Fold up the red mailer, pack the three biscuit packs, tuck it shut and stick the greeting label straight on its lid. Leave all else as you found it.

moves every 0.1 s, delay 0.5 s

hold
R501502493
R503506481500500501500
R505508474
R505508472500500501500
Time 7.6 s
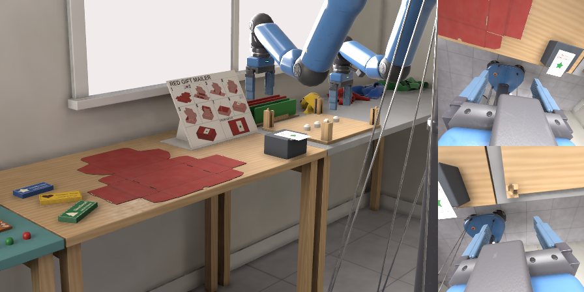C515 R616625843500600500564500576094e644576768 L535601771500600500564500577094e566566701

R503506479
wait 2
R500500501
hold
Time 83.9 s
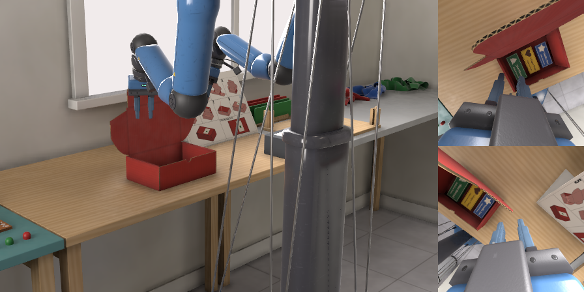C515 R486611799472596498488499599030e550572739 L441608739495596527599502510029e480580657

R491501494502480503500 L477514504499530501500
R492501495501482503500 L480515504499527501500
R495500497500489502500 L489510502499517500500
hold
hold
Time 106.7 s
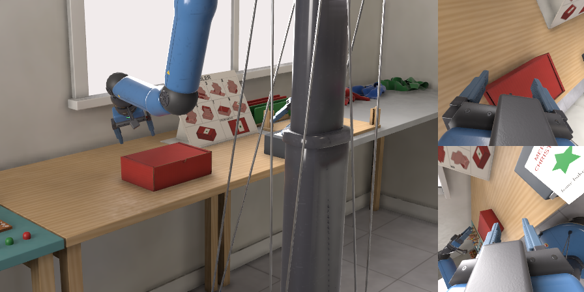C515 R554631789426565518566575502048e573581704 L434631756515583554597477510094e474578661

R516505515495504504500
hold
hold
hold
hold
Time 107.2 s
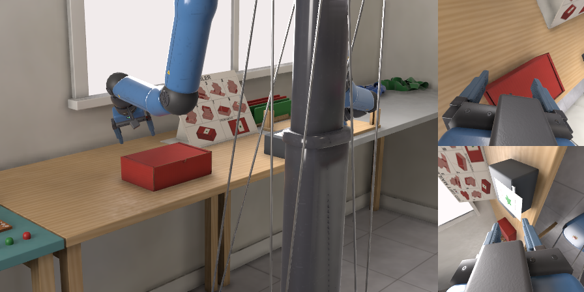C515 R581636803414547521540587470048e590577730 L434631756515583553597477510094e474578661

hold
hold
hold
L500499500
hold
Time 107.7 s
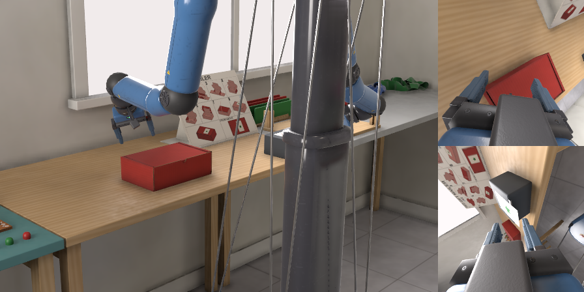C515 R585638807413545522536587465048e595574737 L434631756515583554597477510094e474578661

hold
hold
R492503501500501500500
R484506501
R483506501
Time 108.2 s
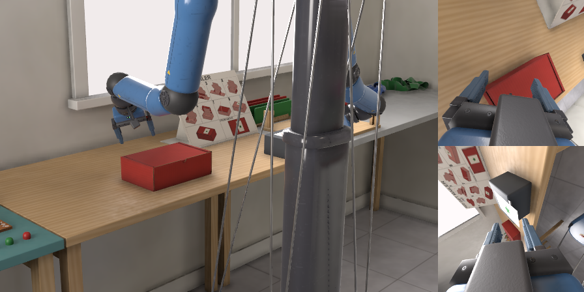C515 R586638807413545522536587465048e595574737 L435631756515583553597477510094e474578661

R486505502
R488505502
R489505502 L500500500
R494504502
hold
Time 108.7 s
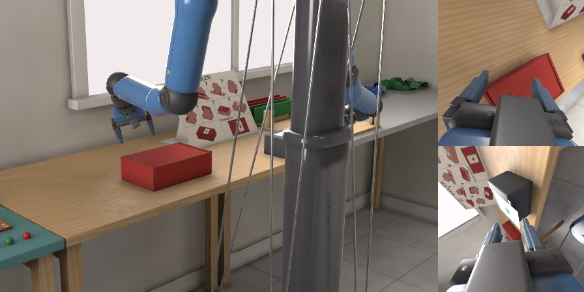C515 R582639807413545523536587465048e593575736 L435631756515583553597477510094e474578661

R500499500
R500499499500500500460
R500500499500500500460
R500500500500500500460
hold
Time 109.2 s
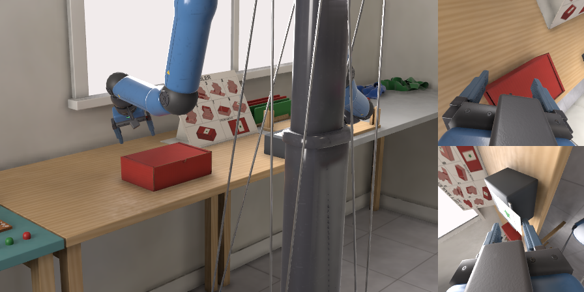C515 R576642808413545523536587465048e591575736 L434631756515583553597477510094e474578661

R500499500500500500466
hold
hold
hold
R500500500
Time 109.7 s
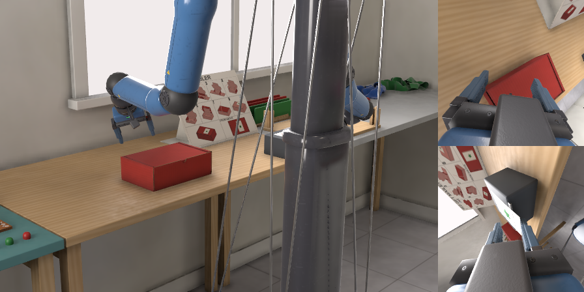C515 R576642808413545523536587465034e591575736 L434631756515583554597477510094e474578661

hold
hold
hold
hold
R500499500
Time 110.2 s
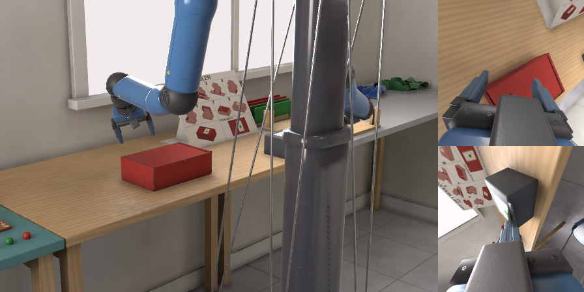C515 R576642808414545523536587465000e591575736 L434631756515583554597477510094e474578661

R501499500
hold
hold
R506492499
R511484498
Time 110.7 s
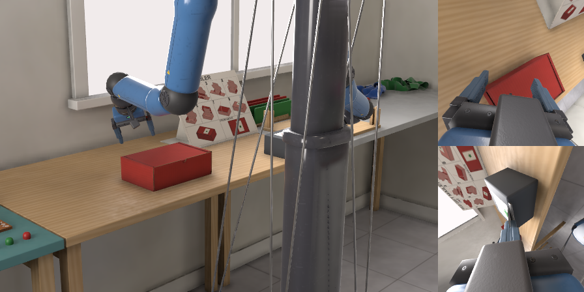C515 R576642808413545523536587465000e591575736 L434631756515583554597477510094e474578661

R512481497
R511480496500500500500
R510476496
R507472496
R496474495501500501500
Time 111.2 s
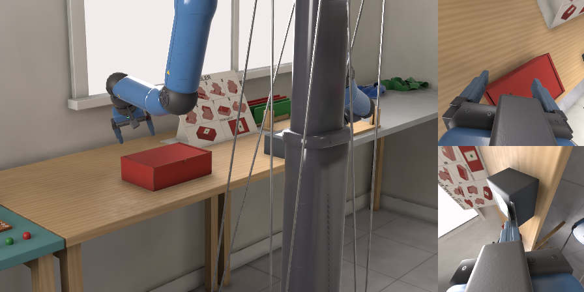C515 R577639808414545523536587465000e591575735 L434631756515583553597477510094e474578661

R484477494502500502500
R473480492502499503500
R468483491503499504500
R479490494
R493496498
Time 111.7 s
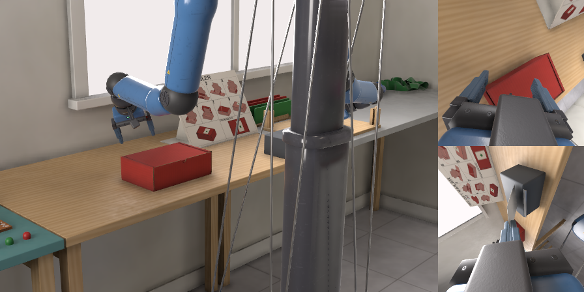C515 R582626806414545523536587465000e590577730 L434631756515583553597477510094e474578661

hold
hold
hold
hold
B500504499
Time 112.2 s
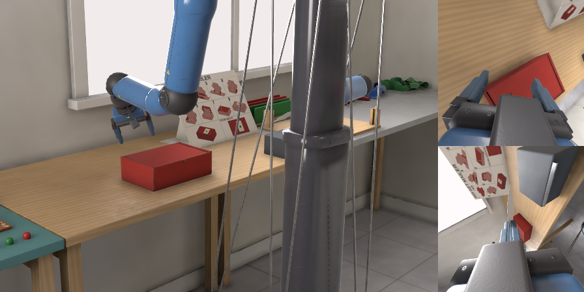C515 R570618802412541524533589469000e582580721 L434631756515583554597477510094e474578661

B500515496
B501529493
B501540490
B501544490
B501541491
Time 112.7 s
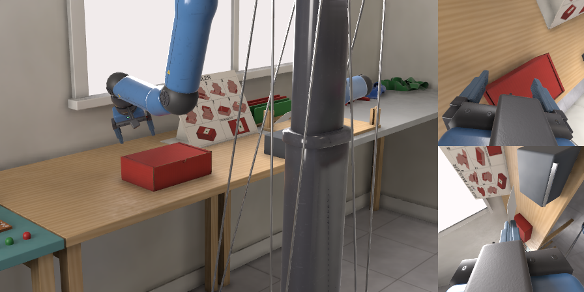C515 R570618803412540524532589469000e582580721 L434631756515583553597477510094e474578661

B501530493
B500514496
hold
hold
hold
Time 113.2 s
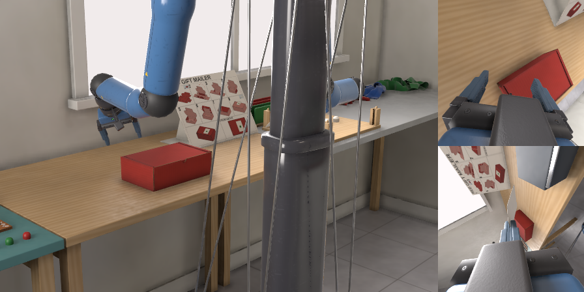C515 R558617789413541527532589468000e567580708 L420631747517583553597476506094e457578651

hold
hold
hold
hold
hold
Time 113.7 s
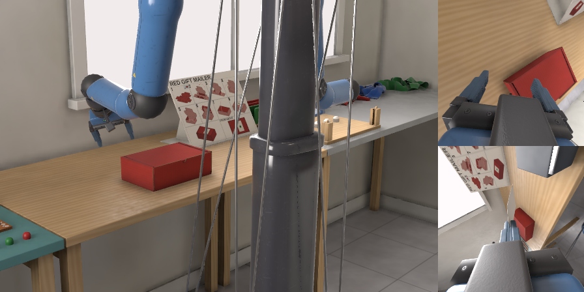C515 R558618788413540528531589467000e565580705 L420631747517583553597477506094e454578650

hold
R486503496501500502500 L517497508493492500460 B500500500
R466504488503500504500 L530494515486484500460
R452505483505500505500 L538492518482480500460
R446505481506500505500 L543491520480478500460
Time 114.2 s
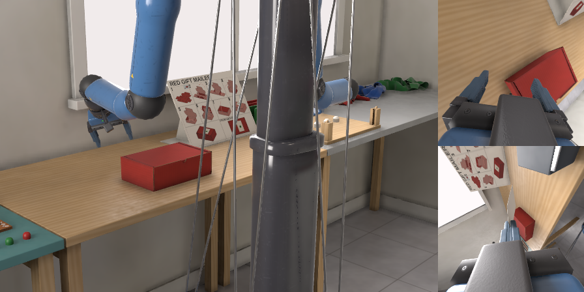C515 R556617787413541528531589468000e565580705 L418631746517583553597476506094e454578650

R445506481506500505500 L547490522479476500460
R447507481506500506500 L548490522479476500467
R447507480505499506500 L544490520481478500500
R447507479505499506500 L536491516485482500500
R448506476505500505500 L520494508492490499500
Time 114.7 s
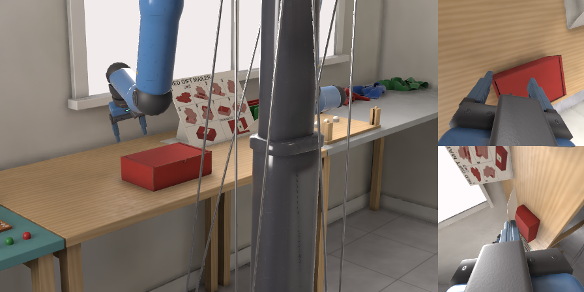C515 R540620782411534529526593473000e559581698 L432629753506593536592481534070e457577655

R448506474505500505500 L506497501497497499500
R448506472504500504500
R449507471504500504500
R451508470504500504500
R453508470503500503500
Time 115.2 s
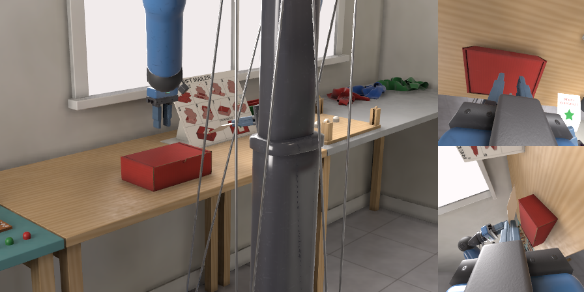C515 R510624772407521531517597482000e554581681 L455624763496600503572500570030e463567680

R459507473502500502500
R467506478502499502500
R480503487
hold
R499499499
